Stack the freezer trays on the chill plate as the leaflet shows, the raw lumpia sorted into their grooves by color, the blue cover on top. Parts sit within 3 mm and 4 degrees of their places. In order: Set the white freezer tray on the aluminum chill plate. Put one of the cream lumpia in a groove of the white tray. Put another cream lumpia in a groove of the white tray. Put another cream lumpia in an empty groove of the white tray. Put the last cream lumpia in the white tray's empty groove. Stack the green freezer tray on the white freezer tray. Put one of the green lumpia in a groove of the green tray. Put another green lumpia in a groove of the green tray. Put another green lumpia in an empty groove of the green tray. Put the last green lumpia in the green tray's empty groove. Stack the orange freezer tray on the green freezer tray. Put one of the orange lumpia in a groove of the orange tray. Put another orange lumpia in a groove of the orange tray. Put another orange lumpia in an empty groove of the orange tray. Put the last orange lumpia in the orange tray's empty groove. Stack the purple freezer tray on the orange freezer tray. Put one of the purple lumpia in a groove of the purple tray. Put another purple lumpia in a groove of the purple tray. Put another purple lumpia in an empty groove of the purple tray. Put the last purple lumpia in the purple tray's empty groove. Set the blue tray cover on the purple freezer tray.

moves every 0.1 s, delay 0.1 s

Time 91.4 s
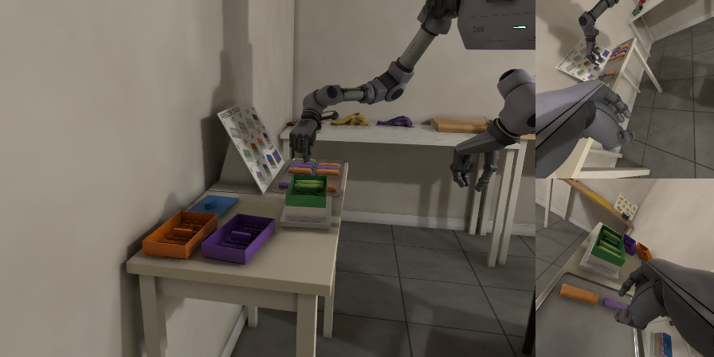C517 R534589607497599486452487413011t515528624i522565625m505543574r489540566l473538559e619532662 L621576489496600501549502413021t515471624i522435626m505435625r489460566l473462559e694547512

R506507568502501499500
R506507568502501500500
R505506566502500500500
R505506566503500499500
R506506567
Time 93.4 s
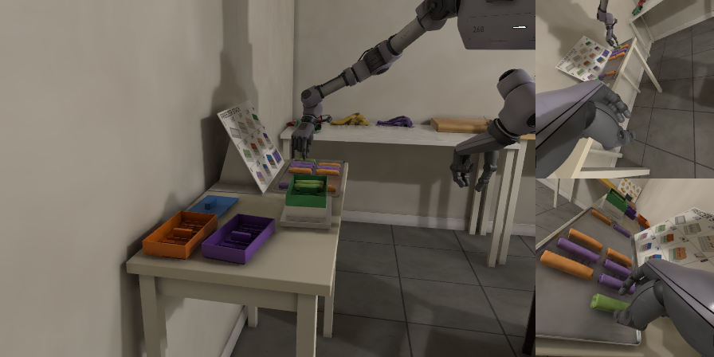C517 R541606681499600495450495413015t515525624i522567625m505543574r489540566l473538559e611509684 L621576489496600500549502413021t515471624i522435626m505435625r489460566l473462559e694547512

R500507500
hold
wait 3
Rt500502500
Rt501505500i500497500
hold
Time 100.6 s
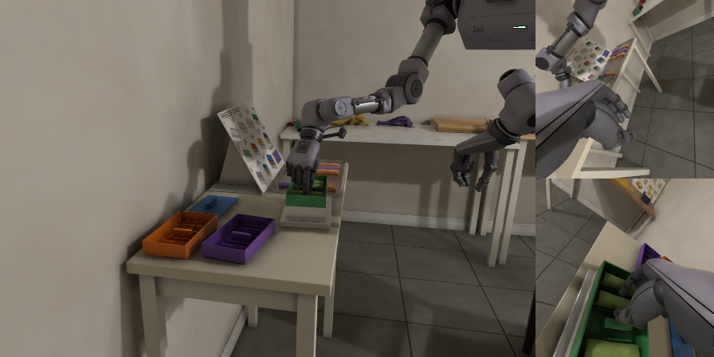C517 R527592532501599510454510412012t515528625i522567625m505543568r488541560l473538554e607529584 L622575488496600500549502413021t515471624i522435626m505435625r489460566l473462559e695547510

R513481545498499500500m500500503r500499503l500499503 L525489449500496499500
R518493565498499499500m500500504r500499504l500499504 L529488444500495499500
R520498571498499499500m500500505r500499504 L530488442500495499500
R519498570497498499500l500500502 L529488442500495499500
R519498571497498500500 L529487440500495500500
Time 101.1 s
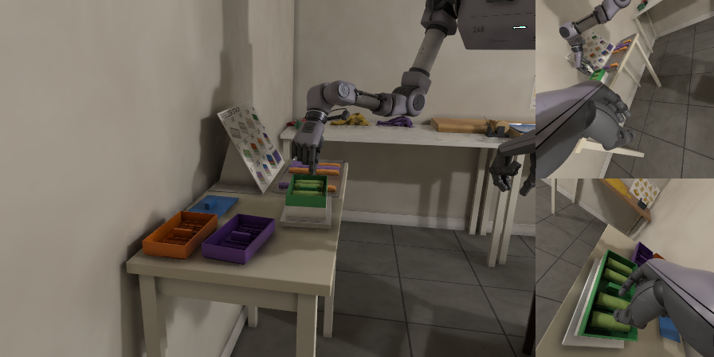C517 R534583555500600507455506411012t514527625i522566625m505543572r489540564l473537558e617541603 L634570463498600500555501417021t515471624i522435626m505435625r489460566l473462559e714536481

R518499566r500500501l500500501 L530487441500495499500
R515500553498499499500 L529487443500495499500
R509499535 L525488447500496499500
R504500517 L522491456500497499500
R501500504 L514494471499498500500
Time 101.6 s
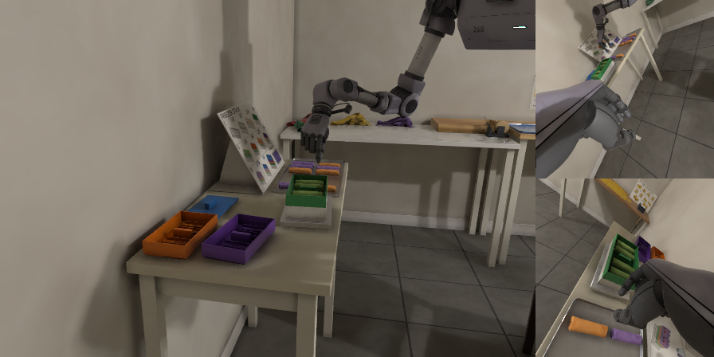C517 R542582584500600503457502410013t514527625i522566625m505543574r489540566l473537560e624543637 L649563433500600500562501422021t515471624i522435626m505435625r489460566l473462559e725515460

L507497487499499500500
hold
hold
hold
hold
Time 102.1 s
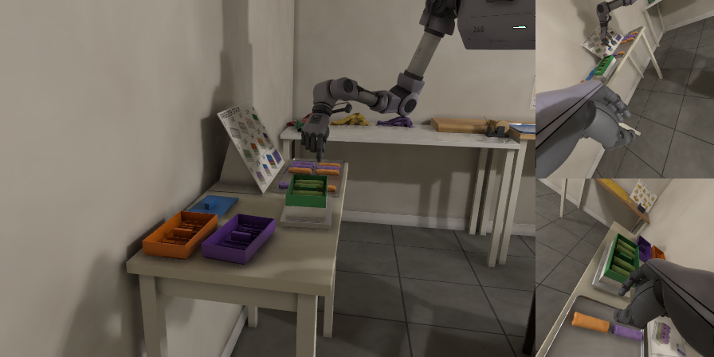C517 R543582585500600503457503410013t514527625i522566625m505543574r489540566l473537560e624543639 L652561425500600500564500423021t515471624i522435626m505435625r489460566l473462559e725512458

L499500500
L498500500
hold
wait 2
B502500497
B506501491
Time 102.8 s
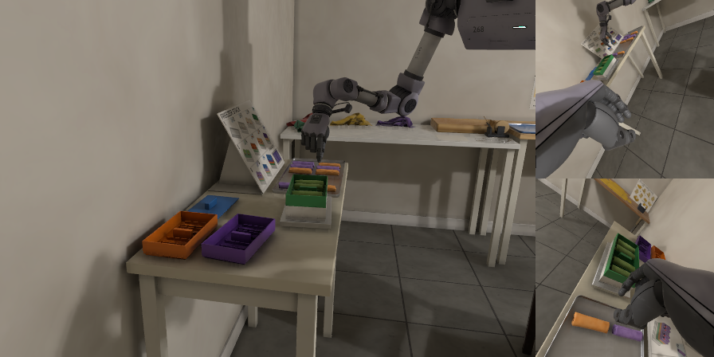C517 R543582585500600503457503410013t514527625i522566625m505543574r489540566l473537560e624543639 L652561425500600500564500423021t515471624i522435626m505435625r489460566l473462559e725512458

B513503481
B521504470
R499499499 B528505460
B534506450
B539507443
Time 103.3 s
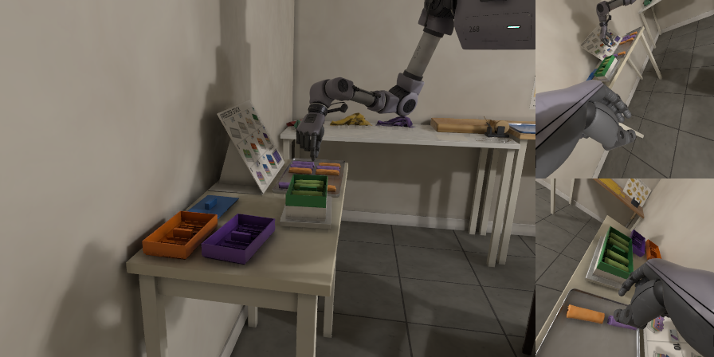C517 R538582591501600503450502413013t514527625i522566625m505543574r489540566l473537560e623543638 L634562423500600500557500418021t515471624i522435626m505435625r489460566l473462559e709512450

B545507434
B549508429
B552508424
B555508419
B557508417
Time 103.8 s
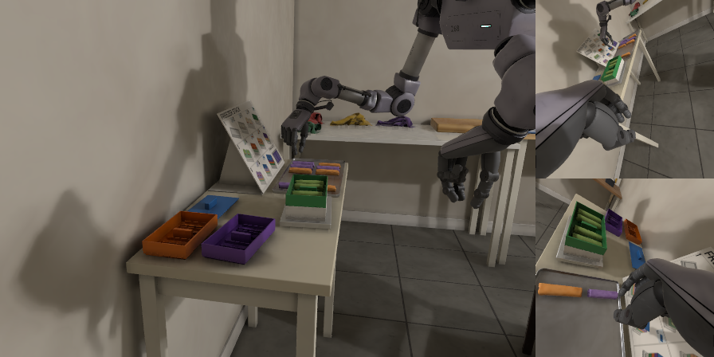C517 R526582611501600502431502428013t514527625i522566625m505543574r489540566l473537560e620543637 L580562425500600500536500407021t515471624i522435626m505435625r489460566l473462559e659512433

B557508417
B558508415
R499500500 B557508417
B554508421
B551507426
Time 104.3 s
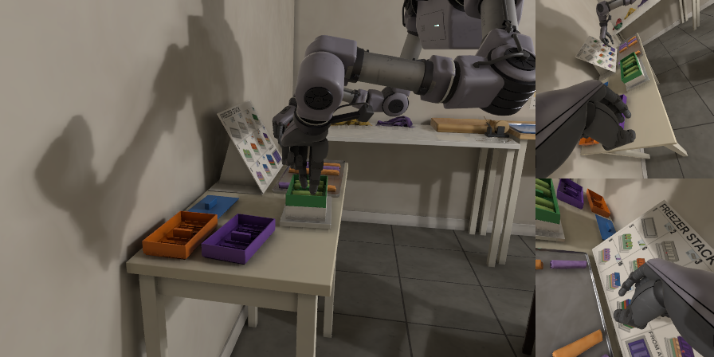C517 R518582640502600502412502452013t514527625i522566625m505543574r489540566l473537560e616543637 L513561447500600500507500400021t515471624i522435626m505435625r489460566l473462559e591512431

B547507432
B542507438
B537506445
B532505453
B526505462
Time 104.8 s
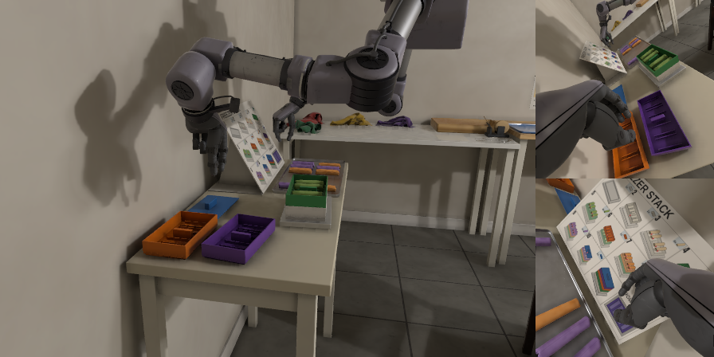C517 R518582664502600501403502474013t514527625i522566625m505543574r489540566l473537560e612543637 L468561477500600500483500401021t515471624i522435626m505435625r489460566l473462559e540512443

B519504472
B511502484
hold
hold
hold
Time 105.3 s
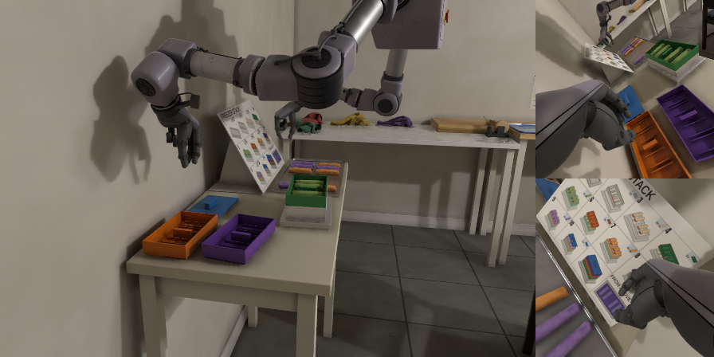C517 R520582673502600501402502483013t514527625i522566625m505543574r489540566l473537560e611543638 L453561491500600500474500403021t515471624i522435626m505435625r489460566l473462559e522512451

hold
hold
hold
L498514501
L495530502
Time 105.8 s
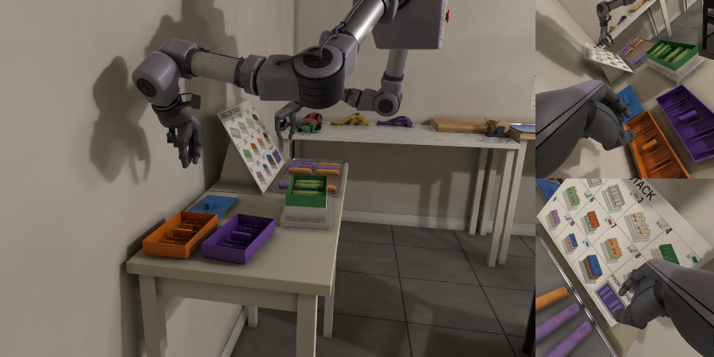C517 R520582672502600501402503482013t514527625i522566625m505543574r489540566l473537560e611543638 L453562491500600500474500403021t515471624i522435626m505435625r489460566l473462559e522512451

L492546504
L490552503
L490556504
L491557504
L492547504
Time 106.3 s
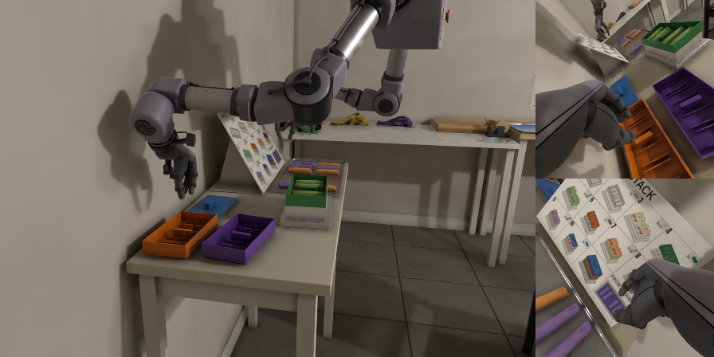C517 R520582672502600501402503483013t514527625i522566625m505543574r489540566l473537560e611543638 L449584492500600501475501403021t515471624i522435626m505435625r489460566l473462559e518523467

L494533503
L496518501
L499507500
hold
hold
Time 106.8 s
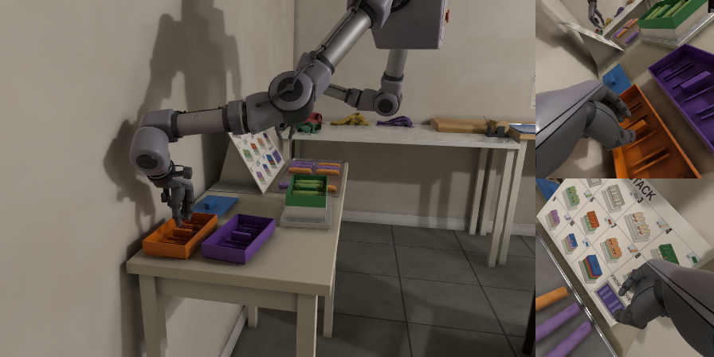C517 R520582672502600501402503483013t514527625i522566625m505543574r489540566l473537560e611543638 L447599494500600500474500403021t515471624i522435626m505435625r489460566l473462559e512525479

hold
hold
hold
L501500499500501500500
hold
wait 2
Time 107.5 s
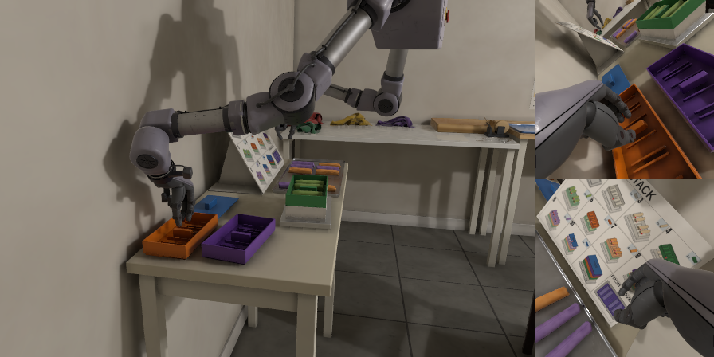C517 R520582672502600501402503483013t514527625i522566625m505543574r489540566l473537560e611543638 L447599493500600500473500404021t515471624i522435626m505435625r489460566l473462559e512525479

L500508501
L499516501
L499519502
L499514501
L500508500
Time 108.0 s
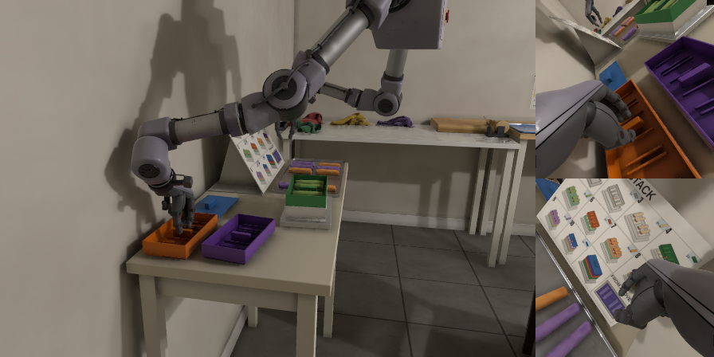C517 R520582673502600501402503483013t514527625i522566625m505543574r489540566l473537560e611543638 L447605494500600500474500404021t515471624i522435626m505435625r489460566l473462559e509524483

L500503500
hold
L500500500
hold
hold
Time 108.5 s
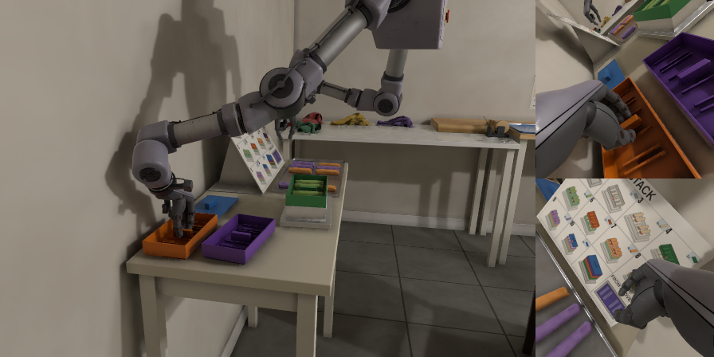C517 R520582672502600501402503483013t514527625i522566625m505543574r489540566l473537560e611543638 L447606494500600500473500404021t515471624i522435626m505435625r489460566l473462559e507523485

Lt500498500i500503500m500501500
Lt500495500i499506500m500504500
Li499506499
Lt500495500i499507499m500504500
Lt500495500i499506500m500505500
Li500500501
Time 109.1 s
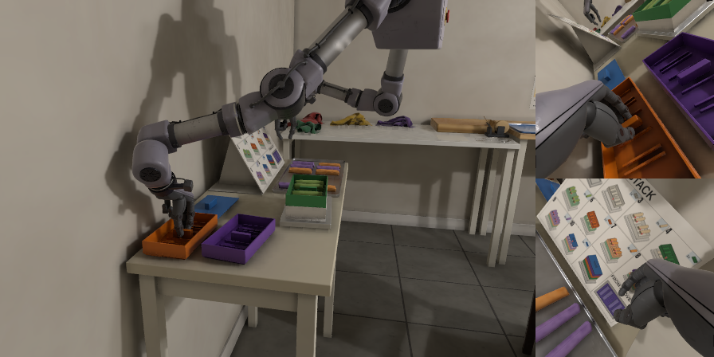C517 R520582672502600501402503483013t514527625i522566625m505543574r489540566l473537560e611543638 L447606494500600500474500404012t515467624i521441625m505439625r489460566l473462559e507523485

Lt500500499i500499499m500505500
Lt500496499i500505499m500501500
Lt501490497i499509497m500503498r500500499l500500499
Lt502483495i499510497m500505497r500500497l500500497
L500497500t502482494i499510496m500507496
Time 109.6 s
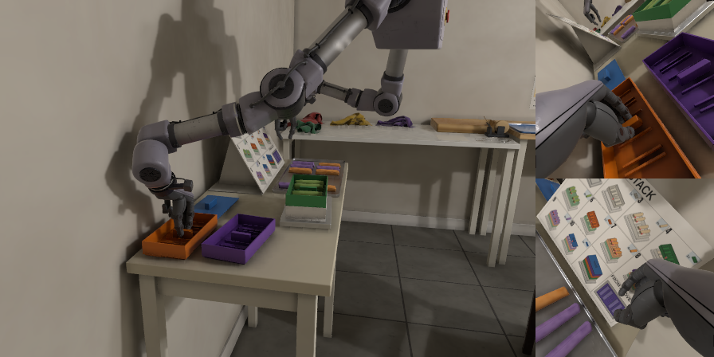C517 R520582672502600501402503483013t514527625i522566625m505543574r489540566l473537560e611543638 L447606494500600500474500404009t515466625i521443626m505442625r489460566l473462559e508523485

L499481500m500506497r500500497
L501464500500499500500r500500497l500500498
L512459506l500500498
L525465514500499500500r500500497l500500498
L538473523501498499500r500499497l500499498
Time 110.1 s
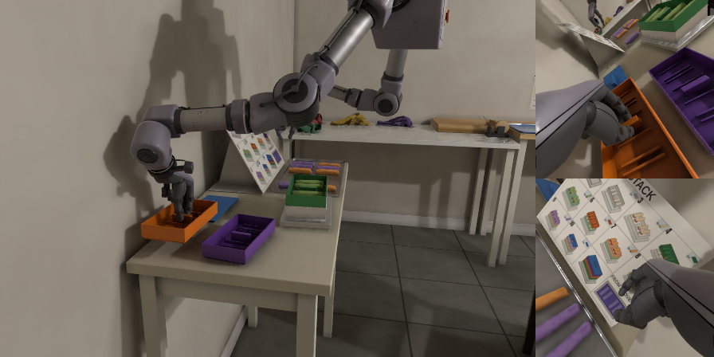C517 R520582672502600501402502482013t514527625i522566625m505543574r489540566l473537560e611543638 L448594494499600499474499403007t514465624i521443626m505442625r489460561l473462555e517526474

L549480530501498499500
L559488535501498499500r500499498l500499498
L563492538
L562492538501498500500r500499498l500499498
L561491537501498500500
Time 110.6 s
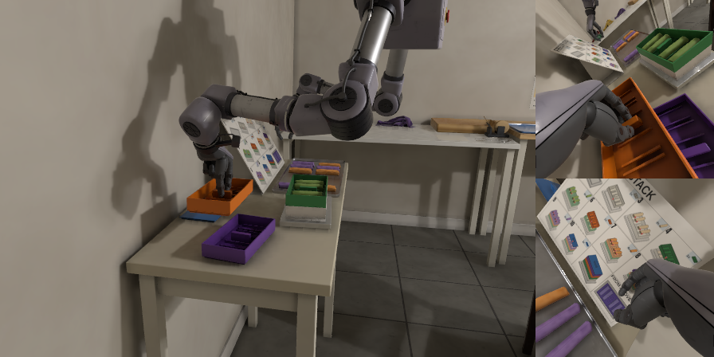C517 R520582672502600501402503482013t514527625i522566625m505543574r489540566l473537560e611543638 L474585509500600499477499403007t514465624i521443626m505442625r488459558l473461552e540529458

L562491537501498499500
L561491537501498499500
L562492538501498499500
L561492537501498500500
L555494534
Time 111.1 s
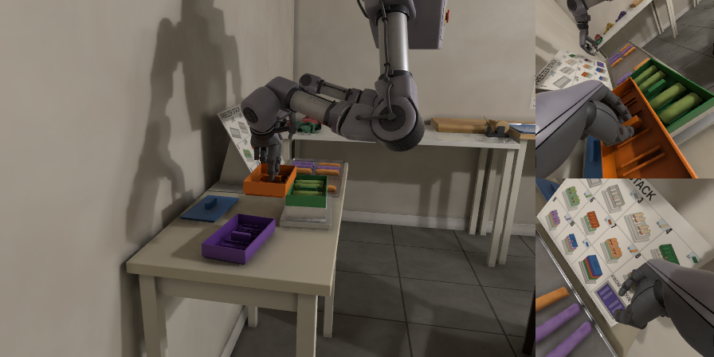C517 R520582672502600501402503482013t514527625i522566625m505543574r489540566l473537560e611543638 L507581528500600500481500402007t514465624i521443626m505442625r488458556l472460551e569538466

L544500527500499499500
L531505520500499499500
L516505509
hold
L499500500
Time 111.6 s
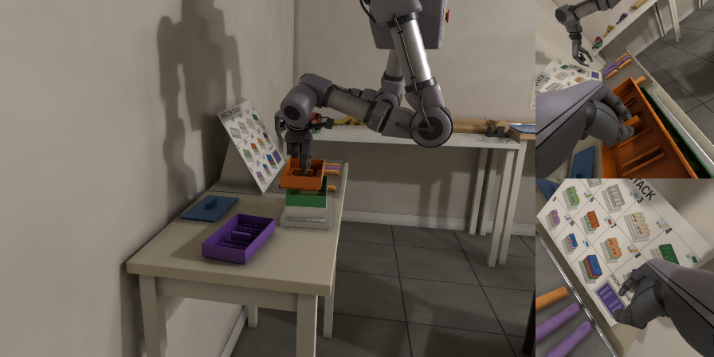C517 R520582673502600501402503483013t514527625i522566625m505543574r489540566l473537560e611543638 L527581540500600500483500401007t514465624i521443626m505442625r488458556l472460551e596542496

hold
L502501501
L507503499500499499500
L510505499501498499500
L508506499501498500500
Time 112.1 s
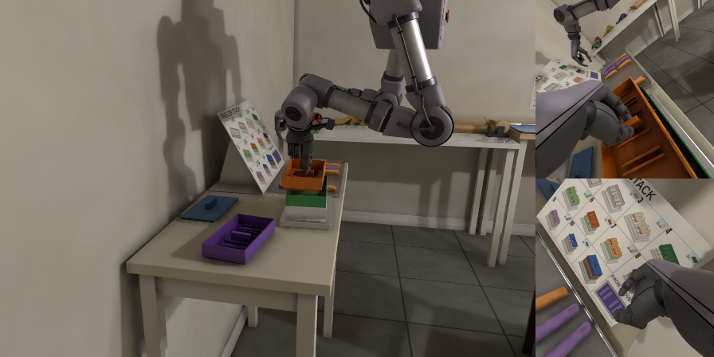C517 R520582672502600501402503483013t514527625i522566625m505543574r489540566l473537560e611543638 L528581540500600500484500401007t514465624i521443626m505442625r488458556l472460551e597541497

L503506500
L500506500
L500506500
L500505500
L500503500t503484494i499511496r500499500
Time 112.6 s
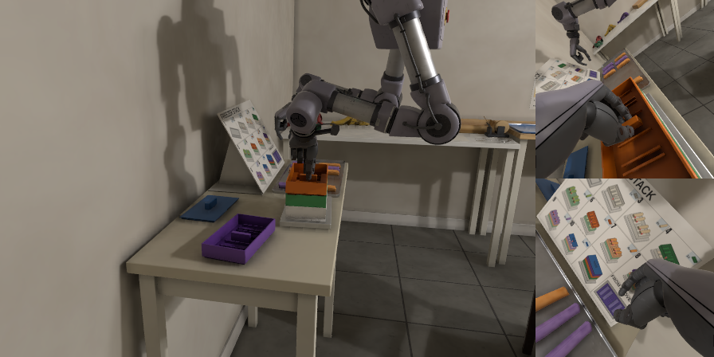C517 R520582672502600501402503483013t514527625i522566625m505543574r489540566l473537560e611543638 L530585540500600501485501401007t514465624i521443626m505442625r488458556l472460551e600540496

L500501500
hold
hold
Lt499506500i500497500m500497500
hold
Lt499505499
